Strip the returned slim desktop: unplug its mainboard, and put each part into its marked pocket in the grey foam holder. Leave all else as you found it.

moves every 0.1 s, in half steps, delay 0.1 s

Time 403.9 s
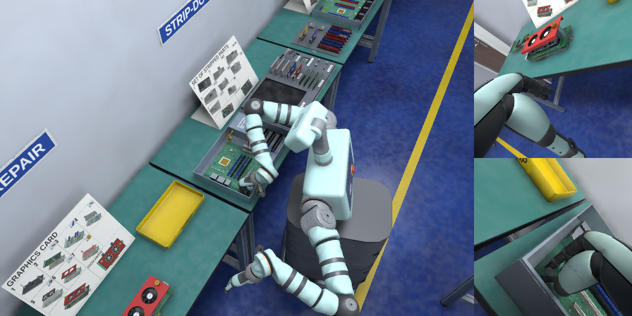C553 R491868480500600500406500533002t513529605i513550606m505537562e505797541 L486847367500600500596500529080t513510603i518411604m503410605e572821339

R502496500500486500500t501512496m500500497
R504496499500466500500i502488496m500500497
R504496499500436500500
R502496500498410500500m500500497
R504496503498400500500
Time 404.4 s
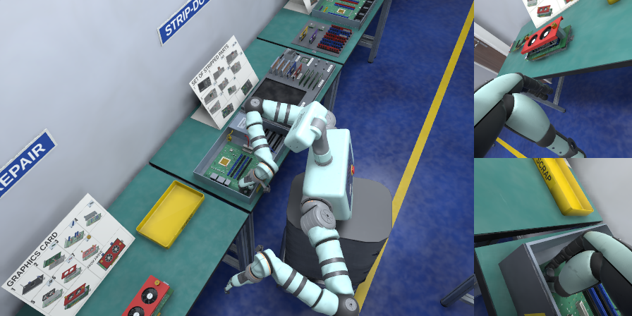C553 R491868480500600500400500497001t511530604i513550606m505537557e505803549 L486847367500600500596500529080t513510603i518411604m503410605e572821340

R504496501500398500500
R504496501500398500500t503510497m500500498
R504498501498396500500
R504498501498396500500
R504496501498398498500m500501498e506514509
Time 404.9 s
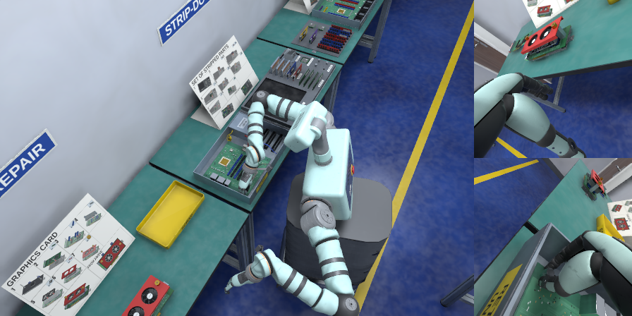C553 R491868480500600501447501415001t512530604i513550606m505537554e514815571 L486847367500600500596500529080t513510603i518411604m503410605e572821340

R502496500498398498500
R502498500498396500500
R504498501498396500500
R506496501500396500500
R504496501500396500500
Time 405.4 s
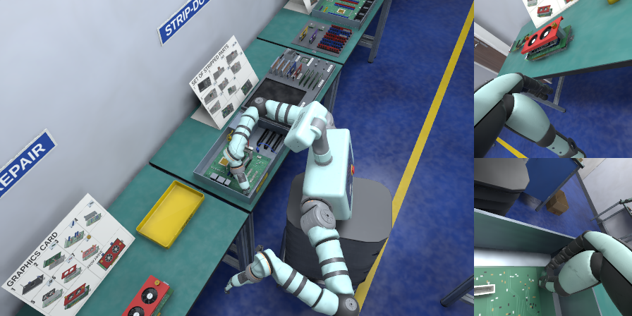C553 R491868480500600500540500408002t512529604i513550606m505538553e512821567 L486847367500600500596500529080t513510603i518411604m503410605e572821339

R504496501500402500500
R504496501500426500500
R504496501502456500500t502509497i502491497
R505496503502492500500t500503499i500497499
R504498503502526500500t499500500i500501500
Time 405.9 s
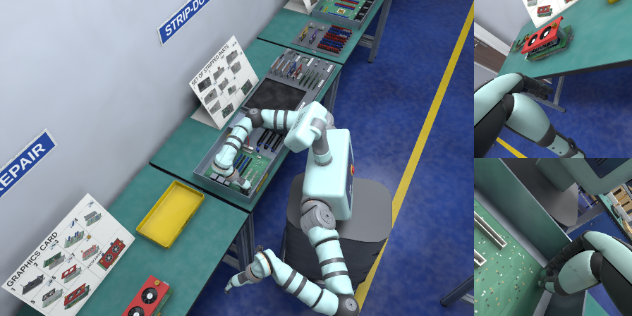C553 R491868479501600499588499453002t513528605i513549606m505538553e505822551 L486847367500600500596500529080t513510603i518411604m503410605e572821340

R504498503502560502500t500499500i499502500
R504496503502586502500t501499500i500503500
R504496503500598500500t501498500i500503500
R502498502500600500500t501495500i500506500m500500501e530482565
R502498502500598502500t500496500m500501503
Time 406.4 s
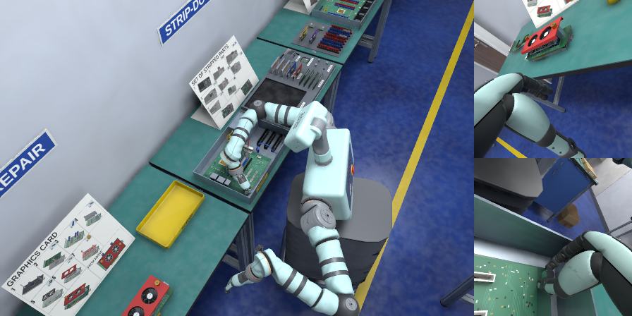C553 R491868480501600501538501407007t512526605i513553606m505538553e510823564 L486846367500600500596500529080t513510603i518411604m503410605e572821340

R502496500498598502500i499503500m500499504
R504496501498598502500m500498507
R504496501498598502500m500499504
R504496501498598502500m500501503
R504496501498598502500m500500502
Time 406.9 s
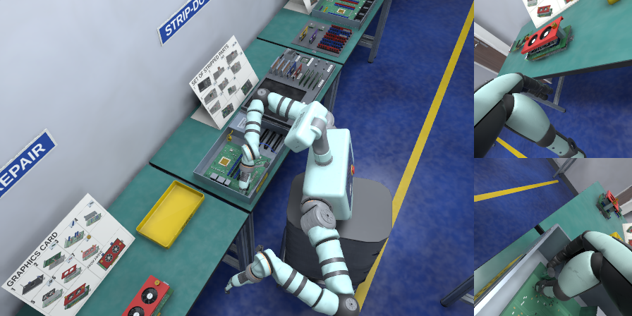C553 R491868480501600501449501414011t512522605i512556606m505537559e515812572 L486846367500600500596500529080t513510603i518411604m503410605e572821339

R502494498498598502500m500499503
R502494498500598502500
R502496498502598502500
R502496500501596504500t501504500i501495500
R502494500501582504500t501506500i501493500
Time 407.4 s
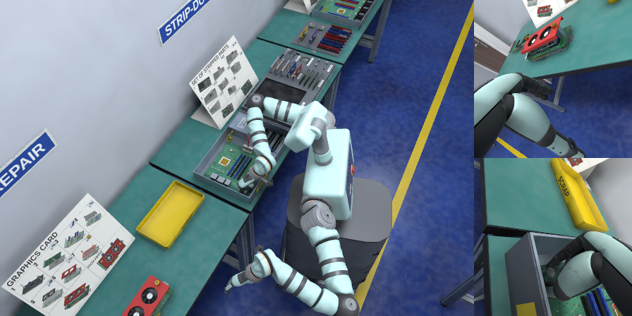C553 R491868480501600499401501489011t512522605i512557606m506536562e508806557 L486847367500600500596500529080t513510603i518411604m503410605e572821340

R502494500502562502500t500506500i501492500
R504496503502540500500t500506500i501493500m500501500
R504496503502524500500t500505500i500498499
R502496500500512502500t500502499i501494498
Rt500506498i501490497m500500499
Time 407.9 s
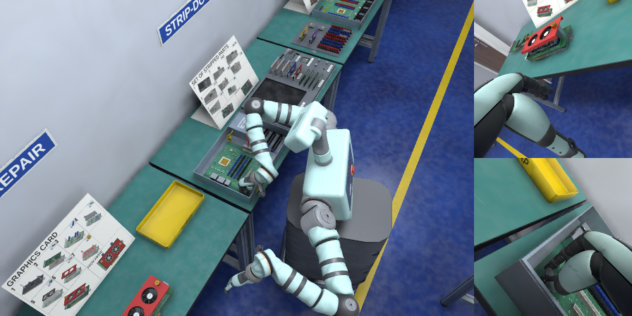C553 R491868480500600500406500533002t513529605i513551606m506537562e505795541 L486847367500600500596500529080t513510603i518411604m503410605e572821339

R504498503t501510496i502486496m500500497
Rt501512496i502486495
R504496501500498500500m500500497
R504496501500484500500m500500497
R504496503500466500500
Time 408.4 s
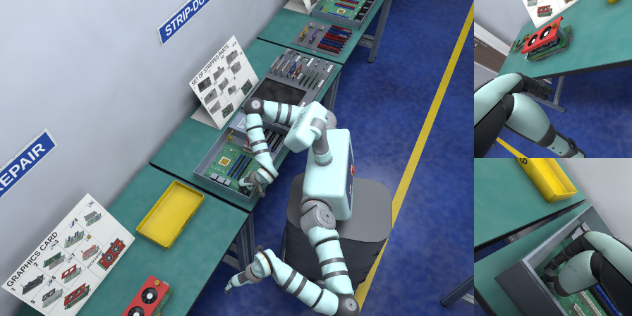C553 R491868480499600500405499531001t512529605i513549606m506537559e505795540 L486847367500600500596500529080t513510603i518411604m503410605e572821339

R504496503500436498500m500500497
R504498501500410498500
R504498503500398500500
R505496503498396502500m500500498
R504498503498396500500
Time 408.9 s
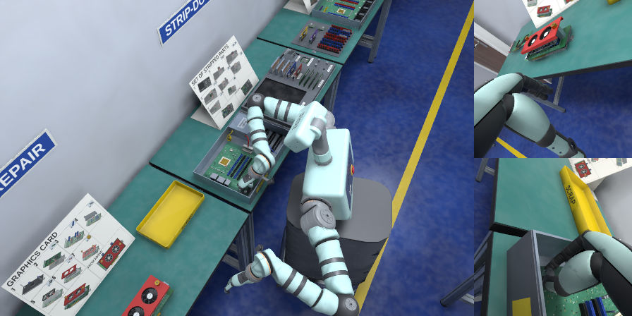C553 R491868480501600501409501460001t513530604i513550606m506537555e508808560 L486847367500600500596500529080t513510603i518411604m503410605e572821340

R504498503498396500500
R504498503498396500500t502510497m500501498
R502498502498396500500e506518511
R502496502498398500500
R502498500498398500500
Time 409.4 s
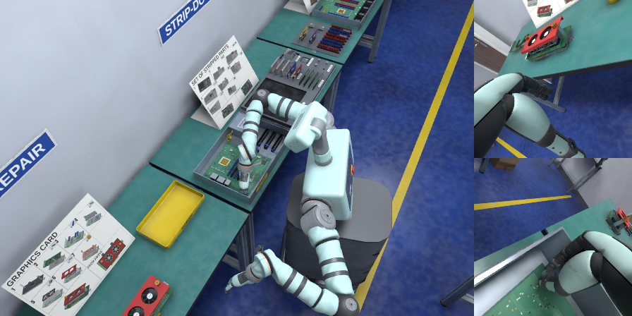C553 R491868480500600501482501402001t512530604i513550606m506538553e515814572 L486847367500600500596500529080t513510603i518411604m503410605e572821340

R504498501498396498500
R504496501498396498500
R504498501498398498500
R504498501500402500500
R504496501500424500500
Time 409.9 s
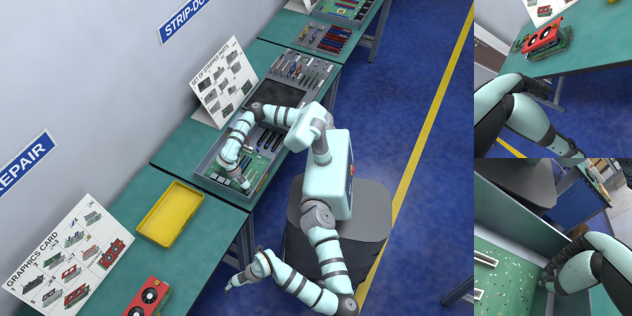C553 R491868480501600499572499430002t512529605i513549606m506538552e508822560 L486847367500600500596500529080t513510603i518411604m503410605e572821340

R504496501502456500500t502509497i502490497
R504498503502492502500t500503499i500497499
R504498503502526502500t499500500i500501500
R504498503502562500500t499500500i500502500
R502498502500586500500t500499500i500503500
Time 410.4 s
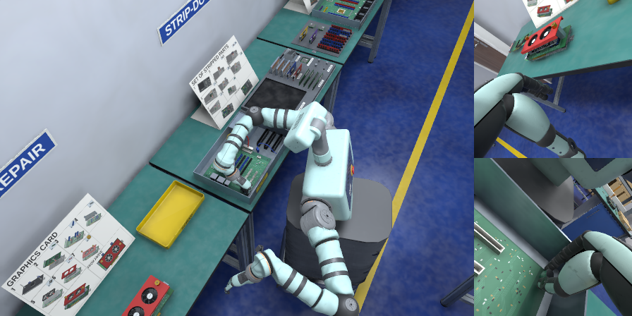C553 R491868480500600500580500440004t512527605i513550606m506538552e506822553 L486847367500600500596500529080t513510603i518411604m503410605e572821340

R502498502500596500500t501499500e529492569
R502496502500598500500t501495500i499506500m500500501
R502496500500598502500m500500502
R502496500498600502500t500497500m500499506
R502496502498600502500m500499507
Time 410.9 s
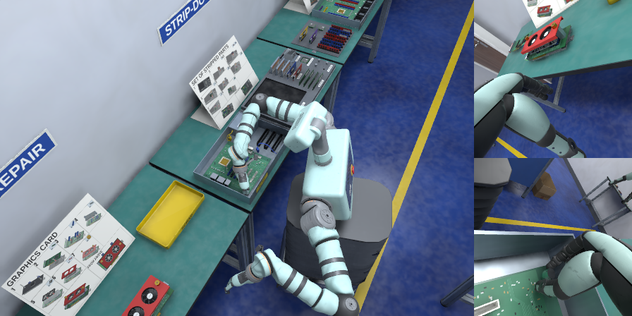C553 R491868480500600501502501400012t512522605i513556606m506538554e513817569 L486847367500600500596500529080t513510603i518411604m503410605e572821340

R504496501498596502500m500500504e505470505
R504496499498598502500m499501503
R502496500498598502500m499500502
R500496500500598502500i500499499
R500494498500600502500
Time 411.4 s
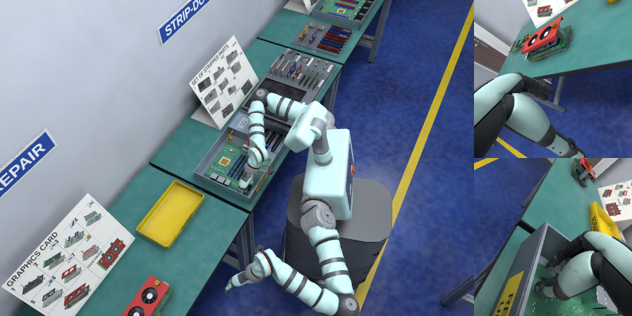C553 R492868480502600500421501438012t512522605i512557606m505537560e513810569 L486847367500600500596500529080t513510603i518411604m503410605e572821340

R502494498501598504500m500500501
R502494500501596504500t500505499i500498500m500500502
R500494500502580502500t500507499i500497500
R502496500502562502500i500496500
R502496502502542502500t500505500i500496500
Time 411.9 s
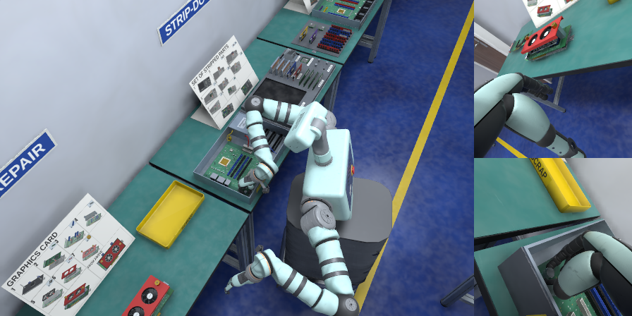C553 R491868480500600499401501517006t512527604i513554605m505537562e506799547 L486847367500600500596500529080t513510603i518411604m503410605e572821340

R502496502502524502500i500496500
R502496502502512500500i500501500
Rt501503499i501497499m500500499
R502496500500500500500t501507497i501493497m500500497
Rt501510496i501490497
Ri501491497m500500497
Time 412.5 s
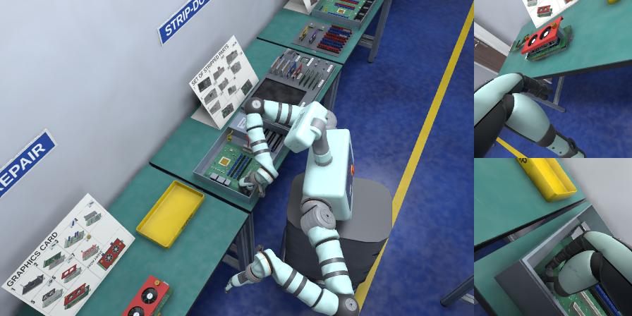C553 R491868480500600500406500533002t513529604i513551605m505537560e505794539 L486847367500600500596500529080t513510603i518411604m503410605e572821340

Rm500500497
hold
Rm500500497
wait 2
R502494500500484500500m500500498
R502494500500464500500
R502496500498436500500
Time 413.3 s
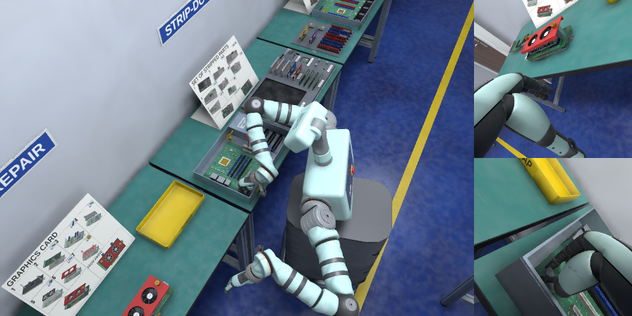C553 R491868480500600500403500525001t512530604i513551605m505537555e505794541 L486847367500600500596500529080t513510603i518411604m503410605e572821340

R502496500498412500500m500500498
R504496503500400500500
R504496501500398500500
R502496500498396500500
R504498501498396500500
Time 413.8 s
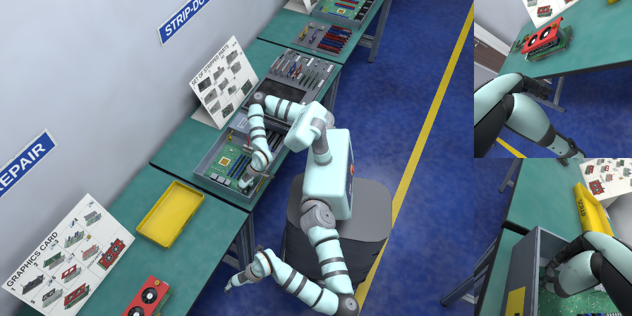C553 R491868480501600501418501443001t512530604i513551605m505537553e510810565 L486847367500600500596500529080t513510603i518411604m503410605e572821340

R504496501498396500500
R502496500498398500500
R500496500498398500500
R502496500498396500500
R504496499500396500500
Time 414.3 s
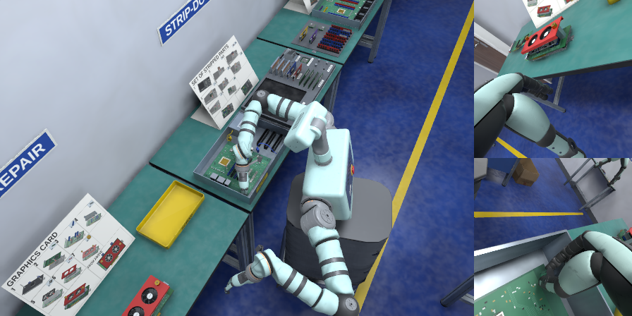C553 R491867480500600500502500400001t512530604i513551605m505537553e514814571 L486847367500600500596500529080t513510603i518411604m503410605e572821340

R504496499500396500500
R504496499500396500500
R504496499500400500500
R504496501502422500500
R504496501504452501500t501508498i501494498
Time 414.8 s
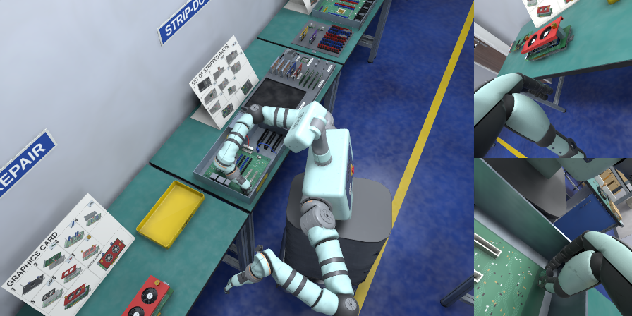C553 R491867480501600499581498442002t513529604i513550604m505537553e507821556 L486847367500600500596500529080t513510603i518411604m503410605e572821340

R504496501504490501500t500503499i500498499
R504496501502526502500t499500500i500501500
R504498503502560502500t500499500i500502500
R504498503502584500500t500499499i500503500e524498564
R504498503500594500500t501498499i500503500
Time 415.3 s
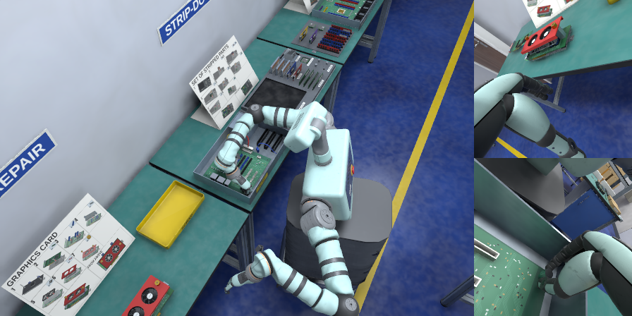C553 R491867479500600500569500427005t512527604i513551604m505537553e507821556 L486847367500600500596500529080t513510603i518411604m503410605e572821340

R504498503500598502500i500501500
R504498503500598502500t500499500
R502498502498598500500t500498501i500501501m500499502
R502496502498598500500t500498501i500502501m500500504
R504496501500596502500m500500503
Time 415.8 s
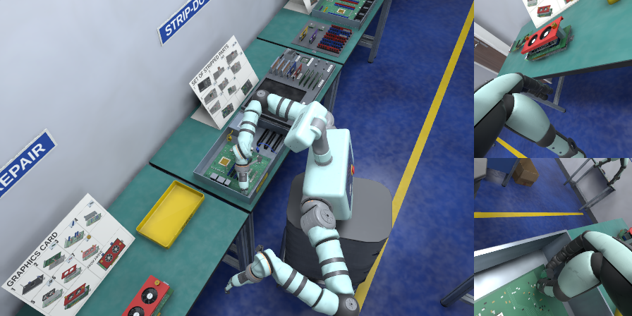C553 R491868480501600500483500401008t512524604i513554605m505537554e514814571 L486847367500600500596500529080t513510603i518411604m503410605e572821340

R504496501500596502500t500499500i499502500m500500506
R502496500500598502500
R500496500500600502500m500500504
R500496500502598502500
R502496500502598502500m500500502
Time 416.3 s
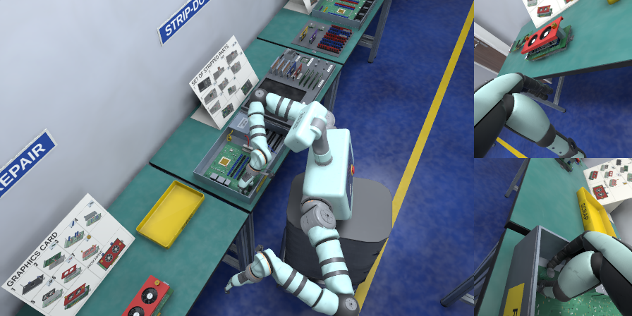C553 R492867480502600499411501454011t512523604i512556605m505536561e511807566 L486847367500600500596500529080t513510603i518411604m503410605e572821340

R502496500504596503500t500502500i500497500
R500496500503580505500t500504500i500495500
R500494502503562505500t500504500
R502494502504542503500t500504500i501495500
R502496502502524500500t500504500i501495500
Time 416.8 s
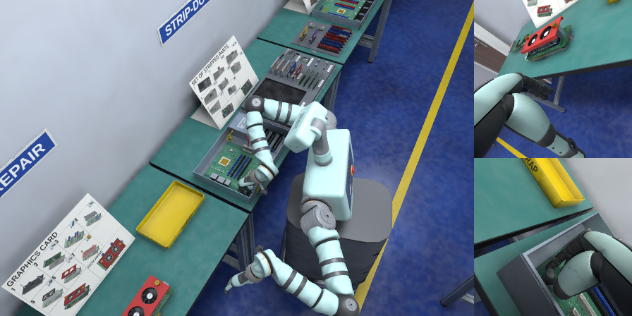C553 R491867479500600499403500526005t513526604i513553605m505536562e506795543 L486847367500600500596500529080t513510603i518411604m503410605e572821340

R502496502502510500500i500499500
Rt500504500
Rt500503499i500495498
Rt501506498i502490497m500500498
Rt501509497i502487496m500500497
Rt501510497
R504498501m500500497
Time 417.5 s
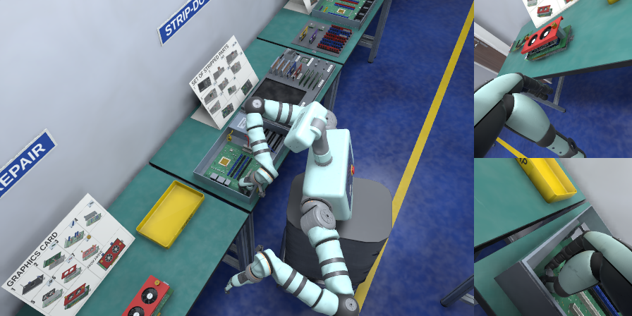C553 R491867480500600500406500533001t513529604i513550605m505537560e506792539 L486847367500600500596500529080t513510603i518411604m503410605e572821339

hold
R504498503m500500497
hold
hold
R504498503500486500500m500500498
R504500503498466500500
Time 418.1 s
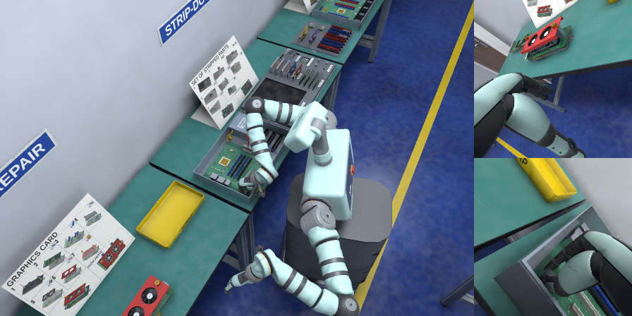C553 R491867480500600500405499531001t513529604i513550605m505537556e506792539 L486847367500600500596500529080t513510603i518411604m503410605e572821340

R504500503498438500500
R504500501500414500500m500500498
R504500503500404500500
R504500503498402500500
R504500501498402500500t500509497m500501499
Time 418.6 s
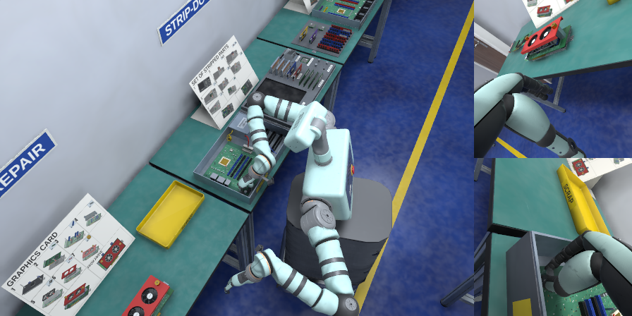C553 R491867480500600500407501463001t513530604i513550606m505537554e508804559 L486847367500600500596500529080t513510603i518411604m503410605e572821340

R504500503498402500500
R504500503498402500500
R502500502498402500500
R500500502498402500500
R500498502498402500500
